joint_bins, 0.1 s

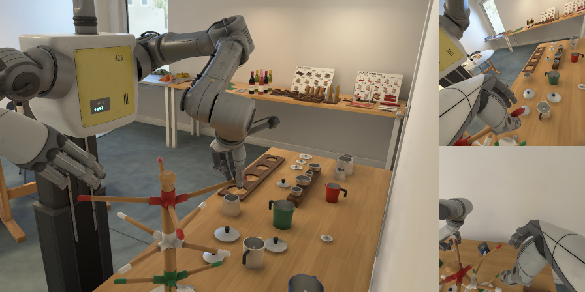R joints -20 80 30 111 -71 56 -155, 464 -402 492, 5 64 -77, 100 -9 -1, 58, tips 13 14 134, 26 88 136, 7 88 135, -11 43 71. L joints 104 10 -97 74 124 -105 -139, 570 -37 359, 14 16 -98, 77 -64 0, 30, tips 15 -27 134, 26 -74 135, 7 -74 135, -11 -44 72. Torso joints 903. Base. Camera 905 -744 727, -45 83 -34, 87 48 2

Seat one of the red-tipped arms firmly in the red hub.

128 128 128 128 128 128 128 144 128 128 128 128 128 128 128 128 128 128 128 128 128 130 128 130 129 129 131 74 128 128 128 128 128 128 128 128 128 128 128 128 128 128 128 128
